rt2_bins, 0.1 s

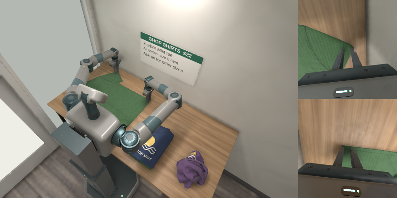R 633 -2 23, 0 0 -100, -100 2 0, 25. L 758 490 24, 0 0 -100, 100 -2 0, 27. Base. Camera -244 -538 1319, 54 32 -78, 56 -83 4

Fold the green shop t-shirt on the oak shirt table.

0 128 128 126 128 128 128 204 128 129 126 128 128 128 202 128 128 128
